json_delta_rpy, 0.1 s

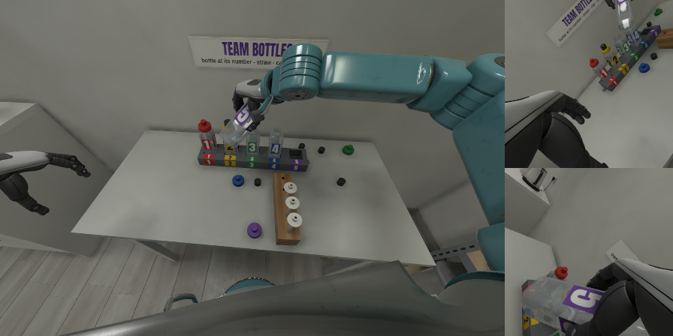R 539 -69 335, 25 8 -97, 85 46 26, 50, tips 15 10 125, 21 75 126, 4 75 126. L 397 373 293, 0 0 -100, -90 43 0, 85, tips 15 3 124, 21 -97 125, 4 -97 125. Base. Camera 127 -13 622, 61 -11 -78, -18 -98 0

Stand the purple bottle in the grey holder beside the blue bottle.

{"right": {"position": {"x": 6.4, "y": -20.0, "z": 4.3}, "rotation": {"roll": -2.8, "pitch": -1.4, "yaw": 2.5}, "grip": 0.37}}
